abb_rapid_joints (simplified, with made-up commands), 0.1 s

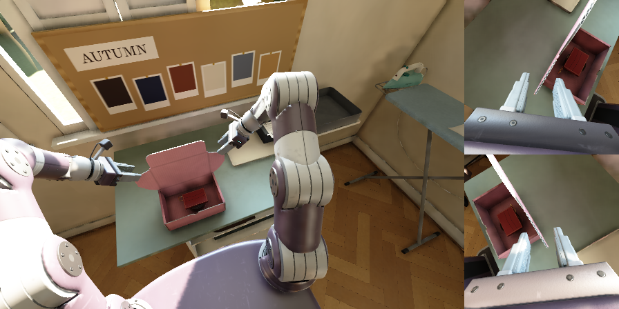R joints 17 33 14 95 56 49 53, 515 -186 1039, 24 58 -78, 92 -38 0, 40. L joints 13 33 15 96 58 47 54, 518 154 1037, 23 -58 -78, -93 -37 0, 40. Torso joints 773. Base. Head -22 51. Camera 14 -29 1643, 58 -23 -78, -37 -93 0
T_ROB_R: MoveAbsJ [17.4,33.4,14.4,95.1,55.5,49.0,52.9], v10, fine, tool0;
T_ROB_R: g_MoveTo 40.3;
T_ROB_L: MoveAbsJ [13.2,32.7,15.2,95.7,57.6,46.9,53.5], v10, fine, tool0;
T_ROB_L: g_MoveTo 40.4;
Set_torso [772.5];
Set_base [0.0,0.0,0.0];
Set_head [-21.9,51.1];

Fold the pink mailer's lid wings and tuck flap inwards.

T_ROB_R: MoveAbsJ [17.0,36.1,16.0,93.8,58.0,47.9,49.0], v150, fine, tool0;
T_ROB_L: MoveAbsJ [12.7,35.9,16.6,93.8,59.4,46.2,49.9], v150, fine, tool0;
